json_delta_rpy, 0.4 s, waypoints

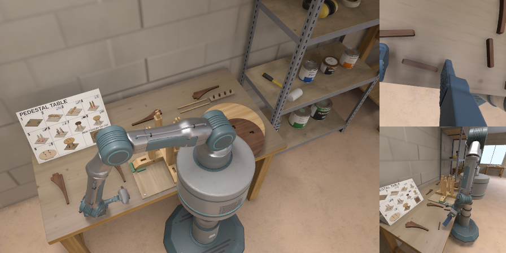R 143 508 783, 38 -15 -91, -10 -99 12, 80. Base. Camera -608 450 2247, 55 -28 -79, -43 -90 2

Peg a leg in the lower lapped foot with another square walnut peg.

{"arm": {"position": {"x": 0.0, "y": 0.0, "z": -26.0}, "rotation": {"roll": 0.2, "pitch": 0.0, "yaw": -0.2}}, "base": {"forward": -0.1, "left": -0.3, "turn_left": 0.0}}
